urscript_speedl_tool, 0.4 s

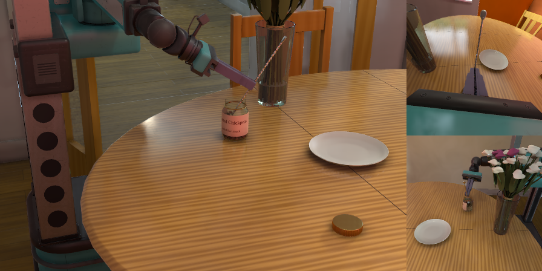R 120 533 1480, 85 53 5, 6 0 -100, 3. Camera 686, 0 42 91, 100 1 0

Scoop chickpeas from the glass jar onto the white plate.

speedl(in_tool([0.027, 0.001, 0.016, 0.00, -0.31, 0.01]), a=5)
rq_move(255)
